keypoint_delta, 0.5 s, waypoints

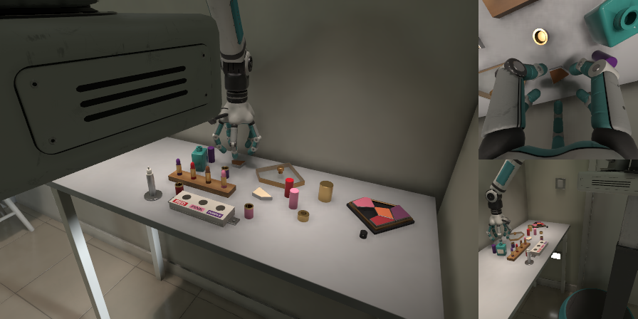R -9 393 839, 0 100 0, 17 0 99, 69, tips 0 -42 146, 40 -13 146, 25 35 146, -25 34 146, -40 -13 147. Base. Camera 454, -1 46 89, 100 1 0

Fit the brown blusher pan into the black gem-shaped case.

R499542501503500515498500484t500510500i492503500m495493500r505493500l509503500 B500500500
